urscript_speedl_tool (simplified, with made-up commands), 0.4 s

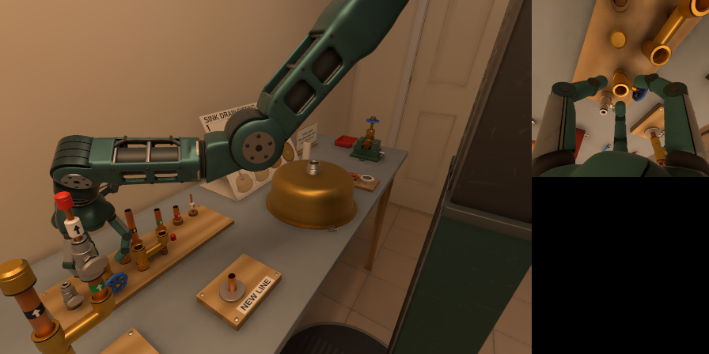R -333 390 408, 0 100 0, 81 0 -59, 46, tips 0 -31 153, 28 16 153, -28 16 152. Base. Camera 467, 0 44 90, 100 -1 0

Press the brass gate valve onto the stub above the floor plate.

speedl(in_tool([0.000, 0.000, 0.023, 0.00, 0.00, 0.00]), a=5)
rq_move(201)
set_thumb([0.000, 0.016, 0.000])
set_index([-0.013, -0.007, 0.000])
set_middle([0.013, -0.007, 0.000])
set_base([0.000, 0.000, 0.000])
